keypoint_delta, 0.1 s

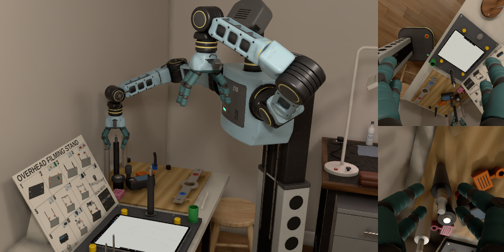R -289 666 1859, 0 100 0, 100 0 9, 43, tips 18 -30 131, 19 30 131, -19 29 131, -19 -29 131. L 53 308 1261, 0 100 0, -95 0 -31, 112, tips 19 66 131, 19 -66 131, -19 -66 131, -19 66 131. Base. Camera 820, 1 29 96, 100 -4 0

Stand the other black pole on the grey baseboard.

R501505501504500500495500499t500500500i500500500m500500500r500500500 L500500500 B500500500
